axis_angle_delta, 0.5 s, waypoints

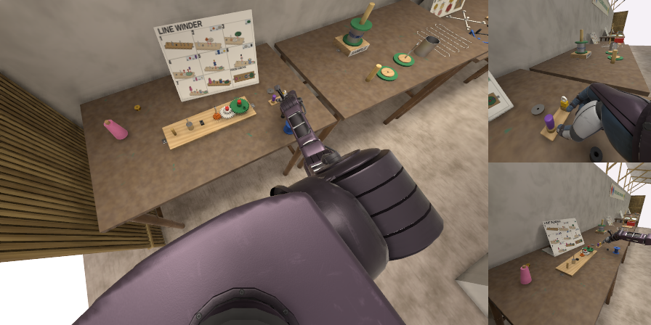R 536 -481 65, 68 7 -73, 11 -99 0, 16, tips 13 20 104, 13 59 106, 5 36 62, -9 34 55, -18 33 50. Base. Head -30 66. Camera 101 -33 670, 35 -20 -91, -50 -87 0

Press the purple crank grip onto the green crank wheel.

position: 3.5 0.4 -2.3; rotation: 0.22 0.82 0.52 0.6; gripper: 1.6; thumb: 0.0 -0.1 0.0; index: 0.0 0.0 0.0; middle: 0.0 0.0 0.0; ring: 0.0 0.0 0.0; little: 0.0 0.1 -0.1
base: 0.0 0.0 0.0
